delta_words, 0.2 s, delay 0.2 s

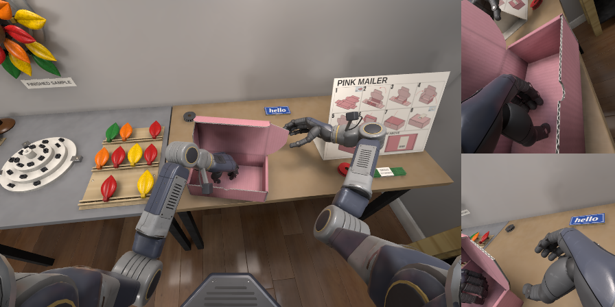R 207 513 475, -87 48 -15, -18 -1 98, 57, tips 15 11 124, 21 83 126, 4 83 125, -12 83 122, -28 85 109. L -21 615 366, -2 100 8, -91 1 -41, 32, tips 14 -22 124, 21 -69 125, 4 -70 125, -13 -70 122, -28 -72 109. Base. Head 0 52. Camera 1432, 0 79 62, 100 0 0

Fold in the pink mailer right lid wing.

R left 45 down 3 near 6 tipnear 1 cw 1 tipleft 1 open 1t500500500i500500500m500500500r500500500l500500500 L left 2 down 19 near 2 tipnear 1 close 1t500497501i501498500m500500500l500500500 B500500500
